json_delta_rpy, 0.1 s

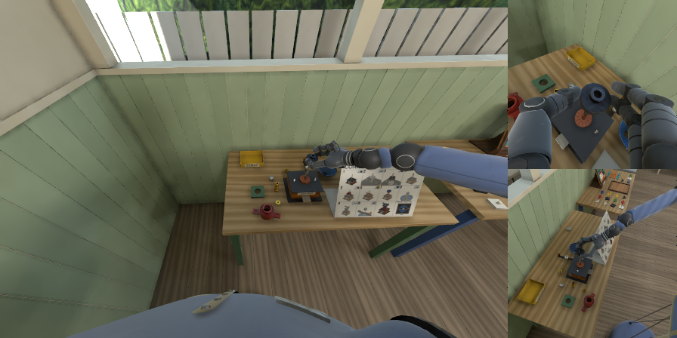R 763 -217 1040, 59 56 -59, 76 -64 15, 49, tips 0 -31 177, 15 41 178, -15 41 185. Base. Camera 135 0 1614, 67 8 -74, 11 -99 -1

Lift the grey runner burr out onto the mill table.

{"arm": {"position": {"x": -4.3, "y": 1.3, "z": 3.7}, "grip": 0.23}}
